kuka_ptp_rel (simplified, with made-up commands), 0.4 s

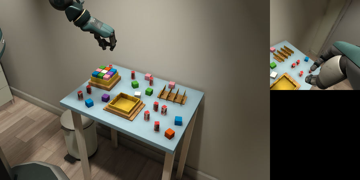R joints 7 15 131 -8 31, 551 -29 361, 18 29 -94, 85 -52 0, 5, tips 15 32 125, 16 61 125, 6 43 75. Torso joints 805. Base. Camera 460 -831 743, 20 78 -59, 97 -23 2

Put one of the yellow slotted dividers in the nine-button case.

PTP_REL {A1 0.06, A2 0.00, A3 0.06, A4 -0.07, A5 -0.05}
GRIP(5.2)
SET_torso({t1 -35.6})
